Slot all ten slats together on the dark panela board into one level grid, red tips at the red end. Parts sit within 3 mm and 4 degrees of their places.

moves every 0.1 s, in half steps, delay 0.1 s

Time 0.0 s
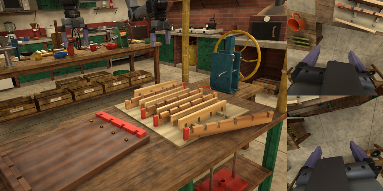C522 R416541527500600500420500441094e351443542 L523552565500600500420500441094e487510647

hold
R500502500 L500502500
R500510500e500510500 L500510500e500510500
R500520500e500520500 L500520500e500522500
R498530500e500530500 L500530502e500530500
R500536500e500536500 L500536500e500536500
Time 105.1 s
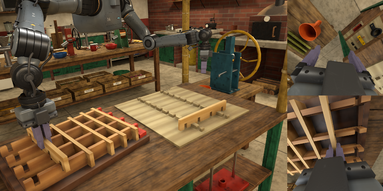C522 R424595388500600500430500428011e407495454 L589598584500600500472500404094e511555628

R502522500
R500522500
R500518500
R500512498
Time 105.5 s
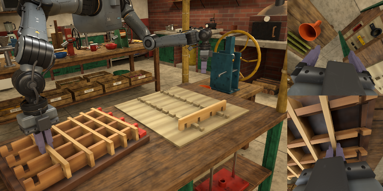C522 R424599388500600500430500428011e409496454 L589598584500600500472500404094e511555628

R500508500
R500504500
hold
hold
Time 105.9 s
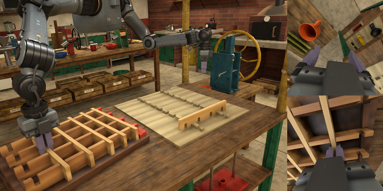C522 R424601388501600499431500428011e409496454 L589598584500600500472500404094e511555628

R500502502500500502517
hold
hold
hold
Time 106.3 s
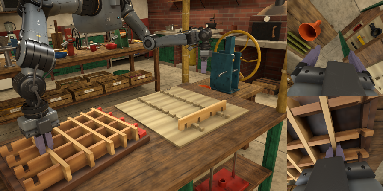C522 R424601388500600499431500428014e409496454 L589598584500600500472500404094e511555628

hold
hold
hold
hold
R500474500
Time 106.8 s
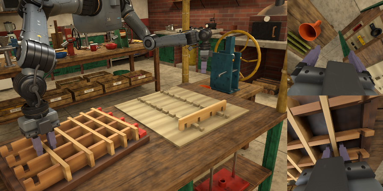C522 R424601388500600499431500428028e409496454 L589598584500600500472500404094e511555628

R508448500
R550448498
R596462502
R627480508
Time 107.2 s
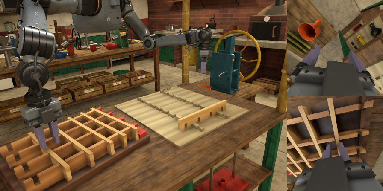C522 R435591388500600499431500428028e411495453 L589598584500600500472500404094e511555628

R631492514
R627498518
R625500522502498500500
R625500528502488500500e584502502
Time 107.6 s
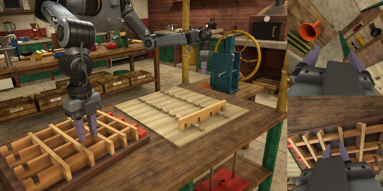C522 R463590392500600500431500428028e428497452 L589598584500600500472500404094e511555628

R628500534500476500500
R624500538498458500500
R618502547500442500500
R617500553500434500500
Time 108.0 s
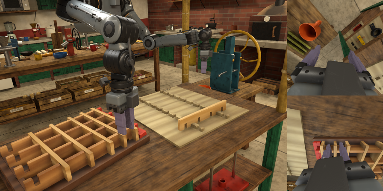C522 R491590401500600500456500410028e446498454 L589598584500600500472500404094e511555628

R617500557500432500500
R613500563500434500500
R609500569500434500500
R605502573500434500500
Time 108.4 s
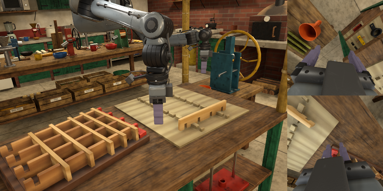C522 R516590415500600500507500400028e462498459 L589598584500600500472500404094e511555628

R602502577500434500500
R596508580500436500500e568494539
R586516576500442500500
R561524557500462500500
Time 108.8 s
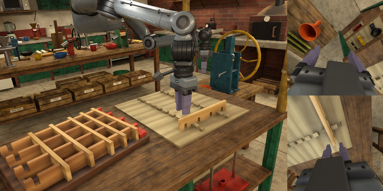C522 R537592433500600500553500415028e478498468 L589598584500600500472500404094e511555628

R536528534502484500500
R513518513500494500500
R504506504
hold
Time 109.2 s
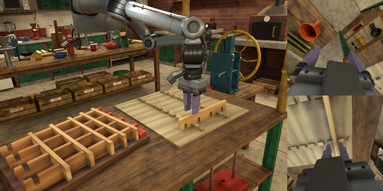C522 R542596437500600500560500420028e482500472 L589598584500600500472500404094e511555628

hold
R500524500502502498500
R500544498
R498544500
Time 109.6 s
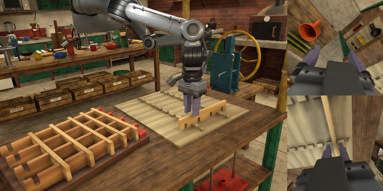C522 R542601437500600501559500419028e483504474 L589598584500600500472500404094e511555628

R500530500
R500514500
R500504498
hold
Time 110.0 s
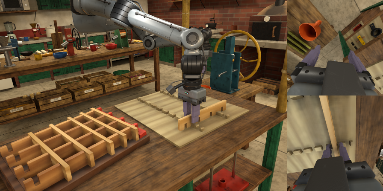C522 R542605437500600500559500419028e485507476 L589598584500600500472500404094e511555628

R500500500500500500472
hold
hold
hold
hold
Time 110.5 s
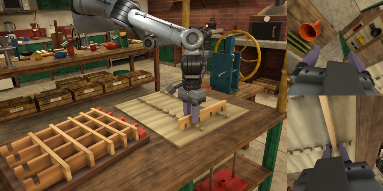C522 R542605437500600500559500419017e485507476 L589598584500600500472500404094e511555628

hold
hold
hold
R502472500
R498444500
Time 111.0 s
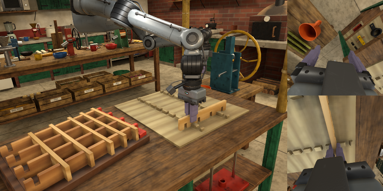C522 R542604437500600500559500419011e484505475 L589598584500600500472500404094e511555628

R480422497500502500500
R454418498500504502500
R416442496500514502500e395452431
R386474495502526500500e367472432
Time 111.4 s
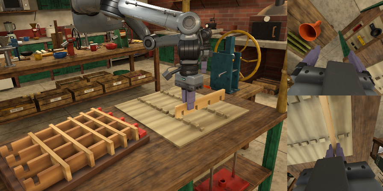C522 R535588437500600499557499418011e467493462 L589598584500600500472500404094e511555628

R370494492502532500500e359490446
R369498488502536500500e366498460
R371500484502538500500e371502476
R371502480502538500500e375502486
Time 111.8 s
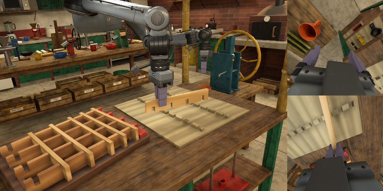C522 R507586434500600500534500406011e437492452 L589598584500600500472500404094e511555628

R373502474500538500500
R375502472500536500500
R376498468500536500500
R376500464500538500500
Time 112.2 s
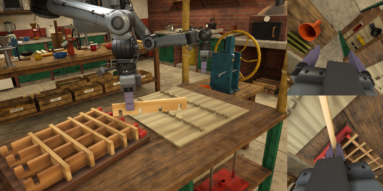C522 R479586428500600500505500400011e411493453 L589598584500600500472500404094e511555628

R378500459502538500500
R380500455502538500500
R382500451500538500500
R382500447500536500500
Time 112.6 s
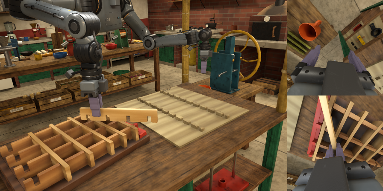C522 R452586419500600500476501403011e393493459 L589598584500600500472500404094e511555628

R383500443500536500500e459484520
R385500439498538500500
R387500435498538502500
R391500435500536500500
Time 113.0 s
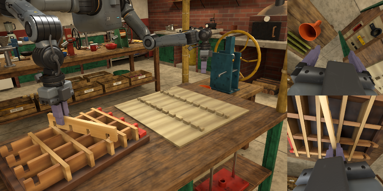C522 R425586406500600500449500414011e387491462 L589598584500600500472500404094e511555628

R395500433500532500500
R403500434498526500500
R428502447498514500500
R450502462498506502500
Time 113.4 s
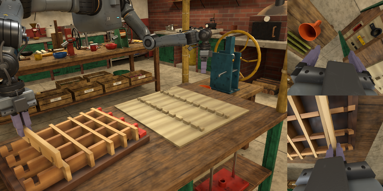C522 R403586391501600500431501427011e393491459 L589598584500600500472500404094e511555628

R477500481
R494500494500500500500
hold
hold
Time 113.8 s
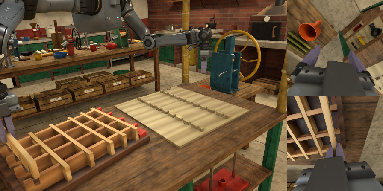C522 R398587388500600500430500428011e396492458 L589598584500600500472500404094e511555628

hold
hold
R502512500
R502524500498500498500
R502530500
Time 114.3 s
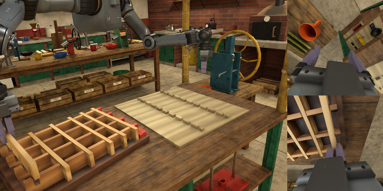C522 R399589388500600500430500428011e396492458 L589598584500600500472500404094e511555628

R500530500
R500526498
R500522498
R500522500
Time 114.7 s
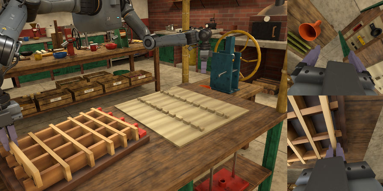C522 R399595388501600500430500428011e398494457 L589598584500600500472500404094e511555628

R500522500
R500520500
R500516500
R500512500
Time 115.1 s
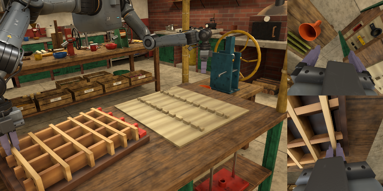C522 R399600388501600499430500428011e400495456 L589598584500600500472500404094e511555628

R500510498
hold
hold
hold
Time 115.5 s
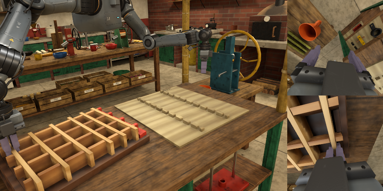C522 R399601388501600500430500428011e400495456 L589598584500600500472500404094e511555628

R500504500500500500517
hold
hold
hold
hold
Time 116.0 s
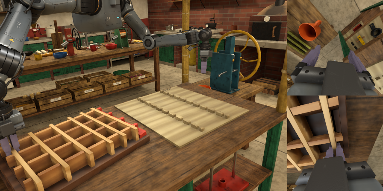C522 R399601388501600500430500428015e401495456 L589598584500600500472500404094e511555628

hold
hold
hold
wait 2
R500474500
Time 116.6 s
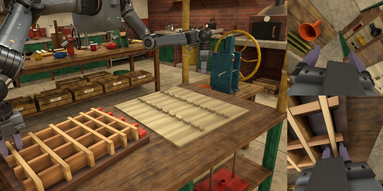C522 R399601388501600500430500428028e401495456 L589598584500600500472500404094e511555628

R500448502500500502500
R503426512
R507416532502500500540
R509436562502500500540
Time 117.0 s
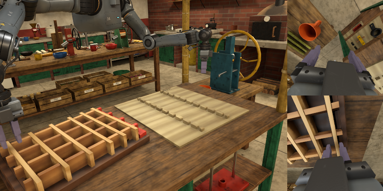C522 R400586391500600500430500428028e391490460 L589598584500600500472500404094e511555628

R514466581500498500540
R516486577500500500540e436472545
R513494557502500500540
R507498530502500500540
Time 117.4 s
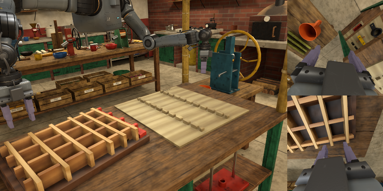C522 R402581406499600500431499428067e376485469 L589598584500600500472500404094e511556628

R502500510500500498527
hold
hold
hold
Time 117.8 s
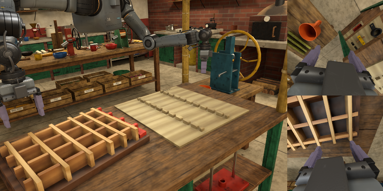C522 R402581407500600499431500428094e375485470 L589598584500600500472500404094e511555628

hold
hold
hold
hold
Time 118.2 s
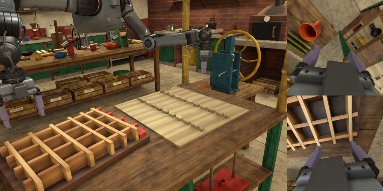C522 R402581407500600500431500428094e375485470 L589598584500600500472500404094e511555628

hold
hold
hold
hold
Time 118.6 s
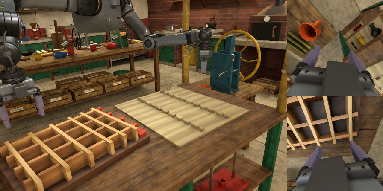C522 R402581407500600500431500428094e375485470 L589598584500600500472500404094e511555628

done
